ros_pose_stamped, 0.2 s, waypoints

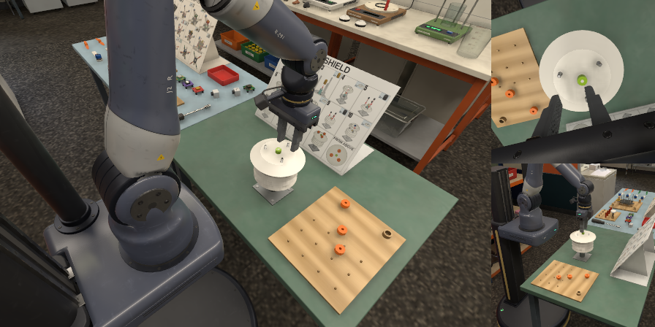R 420 -15 199, -1 0 -100, -1 100 0, 36. Base. Camera 11 -330 644, 45 52 -72, 77 -64 2
pose: {position: {x: 0.4203, y: -0.0153, z: 0.1995}, orientation: {x: 0.005, y: -1.000, z: 0.000, w: 0.004}}
gripper: {position: 0.0359}
base: {forward: 0.0000, left: 0.0000, turn_left: 0.000}

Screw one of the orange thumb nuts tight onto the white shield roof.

pose: {position: {x: 0.4470, y: -0.0576, z: 0.2027}, orientation: {x: 0.030, y: -1.000, z: 0.001, w: 0.004}}
gripper: {position: 0.0372}
base: {forward: 0.0000, left: -0.0001, turn_left: 0.000}
